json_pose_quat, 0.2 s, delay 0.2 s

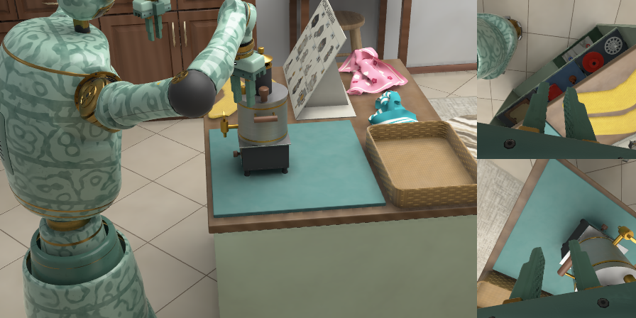R 426 -294 294, 6 3 -100, -42 91 0, 30. L 402 330 257, -1 0 -100, 95 32 -1, 19. Base. Camera -177 -1683 1024, 33 79 -51, 91 -41 -4
{"right": {"position": [0.426, -0.294, 0.294], "rotation": [0.032, -0.216, 0.976, 0.008], "gripper": 0.030}, "left": {"position": [0.402, 0.330, 0.257], "rotation": [0.003, -0.585, -0.811, 0.003], "gripper": 0.019}, "base": [0.000, 0.000, 0.000]}

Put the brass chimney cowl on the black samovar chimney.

{"right": {"position": [0.403, -0.331, 0.258], "rotation": [0.002, -0.215, 0.977, 0.004]}, "left": {"rotation": [0.003, -0.585, -0.811, 0.002]}}
